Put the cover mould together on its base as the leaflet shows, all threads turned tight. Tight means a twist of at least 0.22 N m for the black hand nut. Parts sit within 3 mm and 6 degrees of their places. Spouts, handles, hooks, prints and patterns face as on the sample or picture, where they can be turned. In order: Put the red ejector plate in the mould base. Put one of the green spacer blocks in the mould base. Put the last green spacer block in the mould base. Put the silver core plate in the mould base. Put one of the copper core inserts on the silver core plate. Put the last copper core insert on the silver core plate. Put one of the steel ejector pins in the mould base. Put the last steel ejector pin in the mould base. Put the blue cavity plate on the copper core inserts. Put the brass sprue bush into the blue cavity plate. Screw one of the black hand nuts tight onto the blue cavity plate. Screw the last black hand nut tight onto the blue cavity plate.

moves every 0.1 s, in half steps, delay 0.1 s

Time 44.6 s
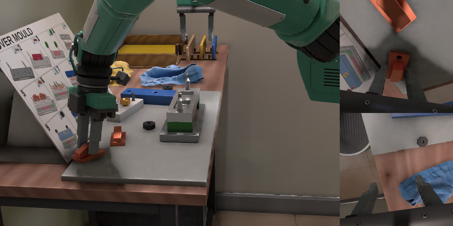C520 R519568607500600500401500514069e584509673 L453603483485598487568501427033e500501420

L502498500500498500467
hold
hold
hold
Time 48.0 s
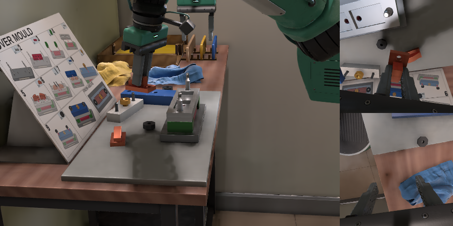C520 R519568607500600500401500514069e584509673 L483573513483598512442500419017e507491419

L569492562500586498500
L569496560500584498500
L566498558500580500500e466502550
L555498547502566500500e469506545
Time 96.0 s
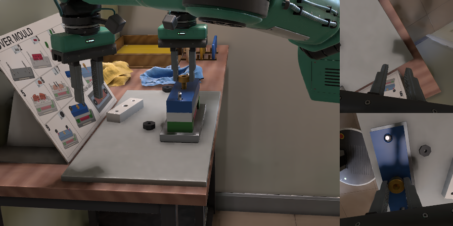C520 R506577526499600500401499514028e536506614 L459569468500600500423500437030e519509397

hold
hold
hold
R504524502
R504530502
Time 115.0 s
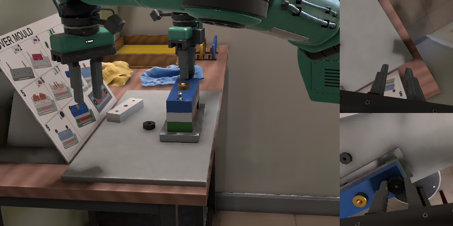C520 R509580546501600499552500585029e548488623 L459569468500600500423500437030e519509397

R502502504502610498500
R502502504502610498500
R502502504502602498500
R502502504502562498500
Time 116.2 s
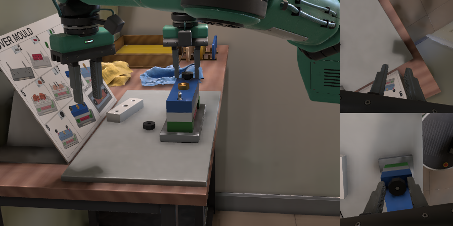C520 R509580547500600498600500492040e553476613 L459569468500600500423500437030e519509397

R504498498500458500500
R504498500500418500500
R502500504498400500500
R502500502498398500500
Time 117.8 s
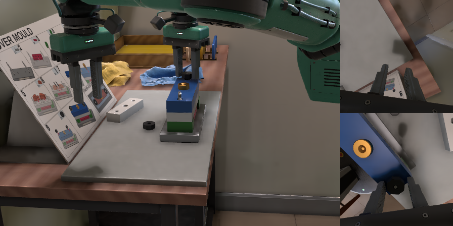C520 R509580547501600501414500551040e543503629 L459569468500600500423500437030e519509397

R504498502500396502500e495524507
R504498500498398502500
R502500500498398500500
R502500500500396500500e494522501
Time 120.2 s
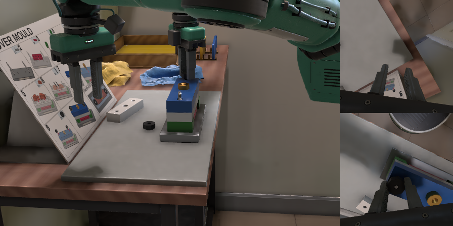C520 R509580546499600499536499407029e541519634 L459569468500600500423500437030e519509397

R502498502502608500500e501478492
R504498502502608500500
R504498502502608498500
R504498502502608498500
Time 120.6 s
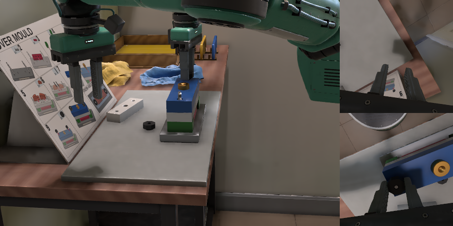C520 R509580546498600500456499410029e542515633 L459569468500600500423500437030e519509397

R504498502502608498500e501474488
R504498502502608498500
R504498502502608498500
R502498502502608496500
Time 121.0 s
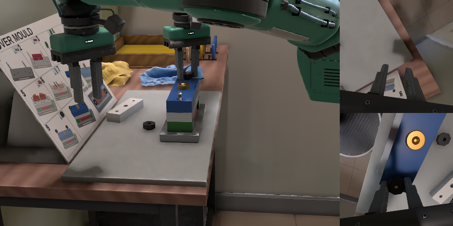C520 R509580546498600500404499471029e543509632 L459569468500600500423500437030e519509397

R502498502502608496500e502472484
R502498502502608498500
R502498502502608498500
R502498502502608498500
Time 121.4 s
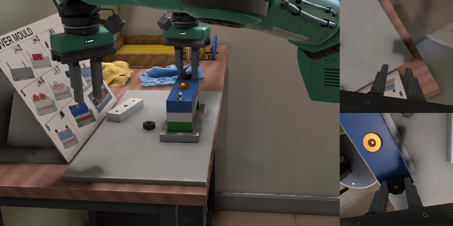C520 R509580546500600501414499550029e544503630 L459569468500600500423500437030e519509397

R502498502502608498500e508468487
R502498502502608498500
R502498502502608498500
R502498502502608500500
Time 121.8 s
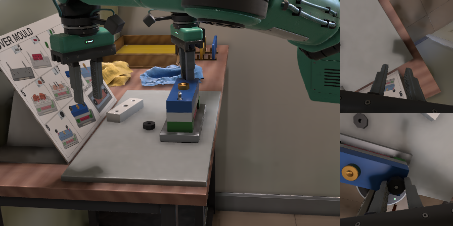C520 R509580546501600500478500598029e545497627 L459569468500600500423500437030e519509397

R502496504502610500500e511462477
R502496504502608498500
R502496504502608498500
R502496504502608498500
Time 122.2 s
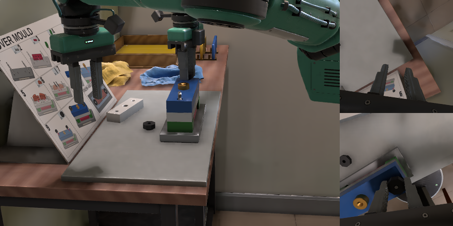C520 R509580546501600499556501583029e548489623 L459569468500600500423500437030e519509397

R502496504502608498500
R502496504502608498500e515454457
R502496504502608498500
R502496504502602498500
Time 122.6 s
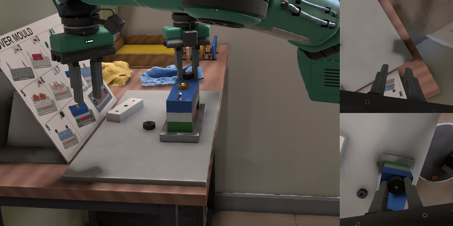C520 R509580546500600498599501515029e551479617 L459569468500600500423500437030e519509397

R502496504502562498500
R502496504502522498500
hold
hold
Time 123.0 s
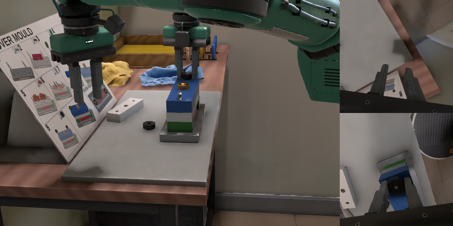C520 R509580546499600498594500467029e554473610 L459569468500600500423500437030e519509397

R502496504502498498511
hold
hold
hold
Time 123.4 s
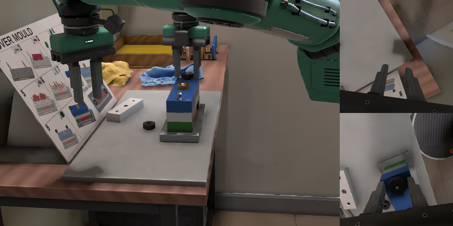C520 R509580547499600499594500467040e554473610 L459569468500600500423500437030e519509397

R504498500500492500500
R504498500500456500500
R504498500500418500500
R502500502500400500500
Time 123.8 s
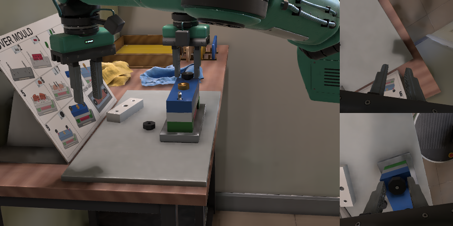C520 R509580546500600499598500481040e553475612 L459569468500600500423500437030e519509397

R502500502498396500500
R504498500498398500500
R504498500500398500500
R504498498500396502500
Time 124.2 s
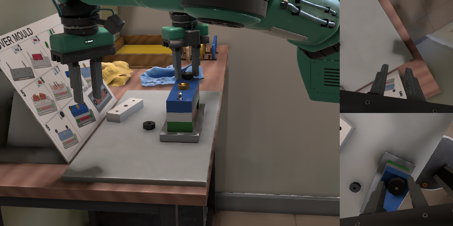C520 R509580547501600499584500555040e549484621 L459569468500600500423500437030e519509397

R502498500498396502500
R502500502498398500500
R504500502500398500500
R504498500500396500500e489532511
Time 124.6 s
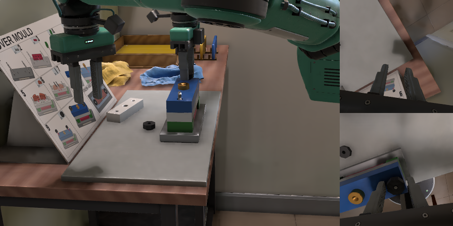C520 R509580547501600500521500598040e546493626 L459569468500600500423500437030e519509397

R502498500498396500500
R502498500498398502500
R504500500498398502500
R504500500500398500500e493526507
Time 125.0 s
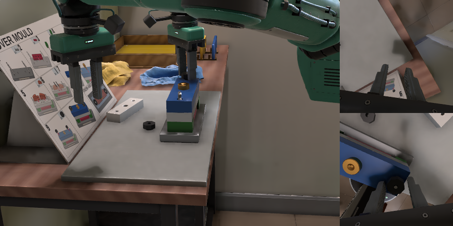C520 R509580547501600501445500584040e544501629 L459569468500600500423500437030e519509397

R502498500500396500500
R502498500498396500500
R502498502498398500500
R502498502500398502500e495522505
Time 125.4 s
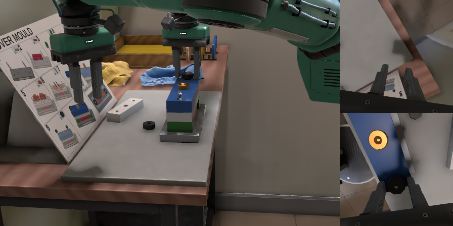C520 R509580547500600501402500520040e543507631 L459569468500600500423500437030e519509397

R502498500500396502500
R504498498498396500500
R504500500498398500500e496522504
R502500502500398500500
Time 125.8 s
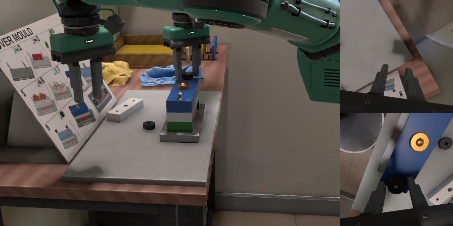C520 R509580546499600501416500445040e542512632 L459569468500600500423500437030e519509397

R502498500500404500500
R502498500500440500500
hold
R504498500
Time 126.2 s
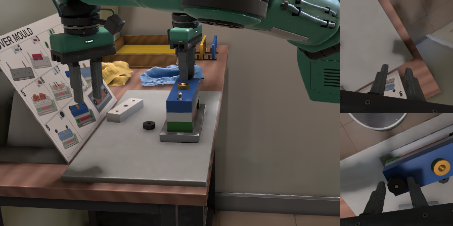C520 R509580547499600500466500406040e541516633 L459569468500600500423500437030e519509397

R504498500500500500460
hold
hold
hold
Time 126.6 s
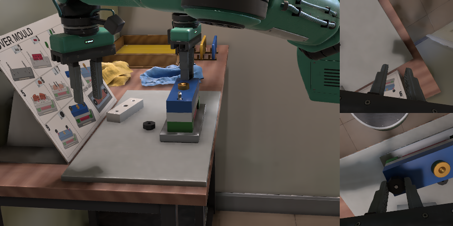C520 R509580546499600500467500406029e541516633 L459569468500600500423500437030e519509397

R504498502500508500500
R504498502500544500500
R504498502500582500500
R504498502502600500500e503478494
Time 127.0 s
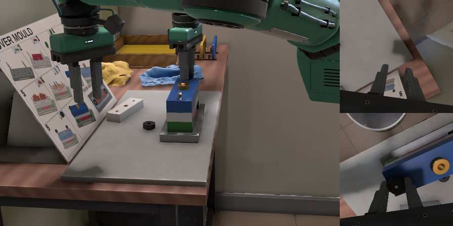C520 R509580546499600500454500411029e541515633 L459569468500600500423500437030e519509397

R504498502502604500500
R504498502502604500500
R504498502502602500500e502474486
R504498502502604498500
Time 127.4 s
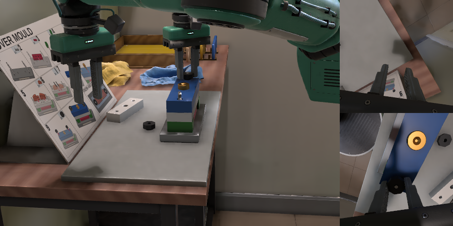C520 R509580546499600500405499469029e542511632 L459569468500600500423500437030e519509397

R502498502502604498500
R502498502502602498500
R502498502502604498500
R502498502502604498500e504470484
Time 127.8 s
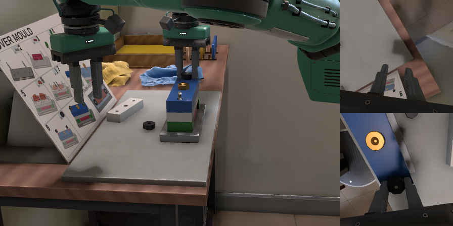C520 R509580546500600500411499545029e543505631 L459569468500600500423500437030e519509397

R502498502502604498500
R502498502502602498500
R502498502502604498500
R502498502502604498500e508466481
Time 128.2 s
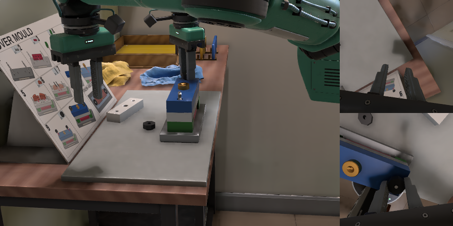C520 R509580546500600500468500595029e545499628 L459569468500600500423500437030e519509397

R502498502502604498500
R502498504502604498500
R502496504502602498500
R502496504502604498500
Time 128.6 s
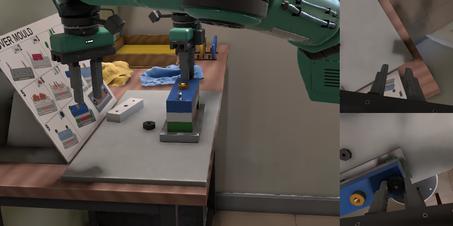C520 R509580546501600499545500589029e547491624 L459569468500600500423500437030e519509397

R502496504502604498500
R502496504502604498500e514458465
R502496504502604498500
R502496504502604498500
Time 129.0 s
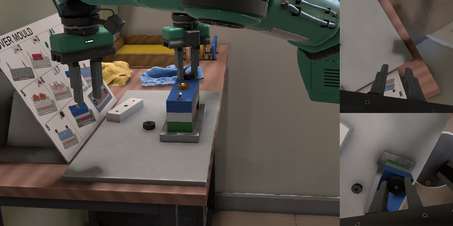C520 R509580546500600498595500531029e550482619 L459569468500600500423500437030e519509397

R502496504502596498500
R502496504502560498500
R502496504502520498500
hold
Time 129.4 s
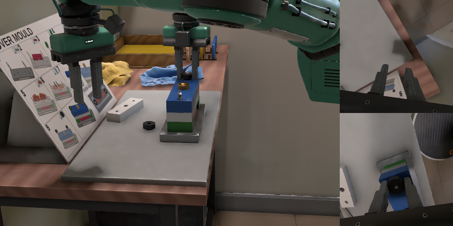C520 R509580546499600498595500467029e554475612 L459569468500600500423500437030e519509397

hold
R502496504502500498511
hold
hold
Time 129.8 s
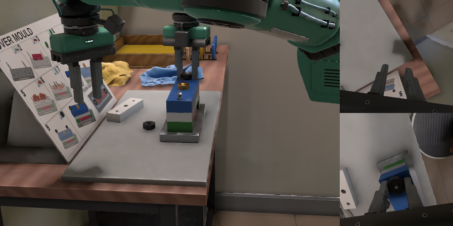C520 R509580546499600498594500466039e554474611 L459569468500600500423500437030e519509397

hold
R504498500500476500500
R504498500500434500500
R504500502500406500500
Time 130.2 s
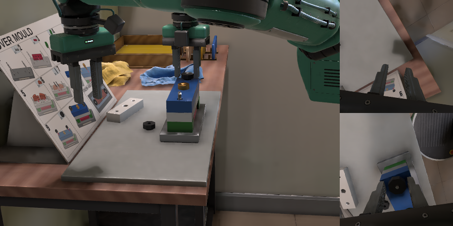C520 R509580546500600499596500472040e553475612 L459569468500600500423500437030e519509397

R502500502498398500500
R504498500498396500500
R504498500500396500500
R504498500500396502500
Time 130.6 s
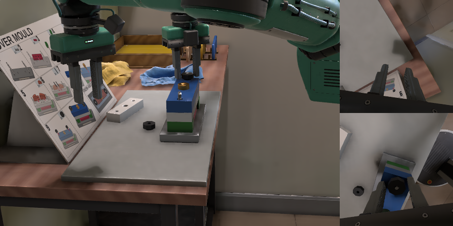C520 R509580547501600499589500545040e550484620 L459569468500600500423500437030e519509397

R502498500498398502500
R502500500498398500500
R504500500500398500500e486534513
R504498500500396500500
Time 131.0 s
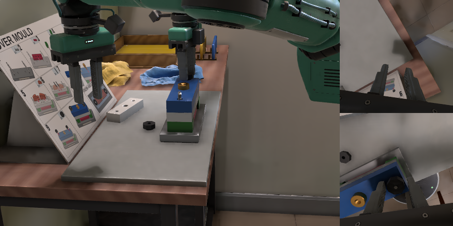C520 R509580546501600500531500595040e546493626 L459569468500600500423500437030e519509397

R502498500500398502500
R502500502498398502500
R504498502498396500500
R504498500500398500500e491526505
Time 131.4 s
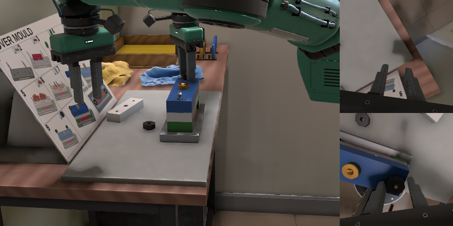C520 R509580547501600501455500589040e544500629 L459569468500600500423500437030e519509397

R502500500500398500500
R502498500498396500500
R502498500498396500500
R502498500498396500500e495522505
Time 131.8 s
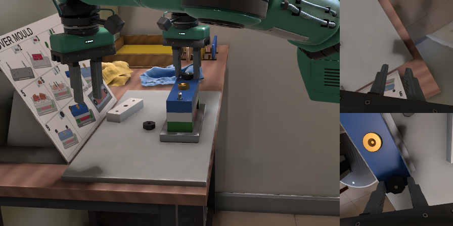C520 R509580547500600501405500531040e543507631 L459569468500600500423500437030e519509397

R502500502500398502500
R504498500500398502500
R504498500500396500500
R502498500500396500500
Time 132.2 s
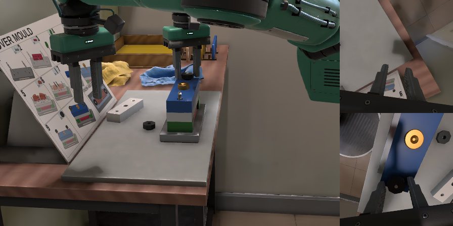C520 R509580547499600501411499455040e542511632 L459569468500600500423500437030e519509397

R502500500498398500500e498518504
R504500500498422500500
R504498500500462500500
hold
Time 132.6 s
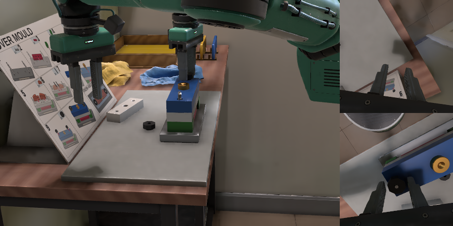C520 R509580547499600500462499407040e542515633 L459569468500600500423500437030e519509397

hold
R502498500500502500460
hold
hold
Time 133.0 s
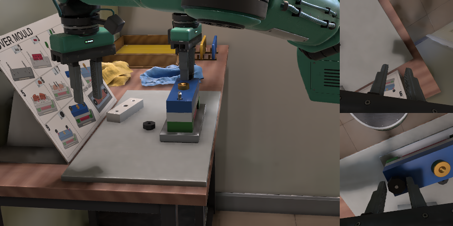C520 R509580546499600500466500406029e541515633 L459569468500600500423500437030e519509397

hold
R504498502500524500500
R504498502500564500500
R504498502500594500500
